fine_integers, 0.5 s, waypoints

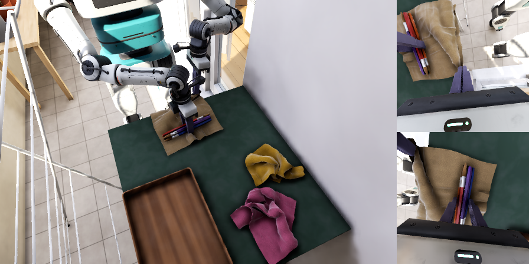R 500 80 17, 0 5 -100, 99 12 1, 37. L 346 177 35, 13 -15 -98, -99 0 -14, 2. Base. Camera 1050 -75 784, -54 19 -82, 38 92 -3
50017,7963,1704,-20568,-23279,-652,3665,34608,17674,3514,21911,-22100,3206,191,0,0,0

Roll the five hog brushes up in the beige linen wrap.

50027,7955,1599,-20579,-23273,-663,5161,34450,17617,3395,21803,-21999,3055,2392,-7,0,1
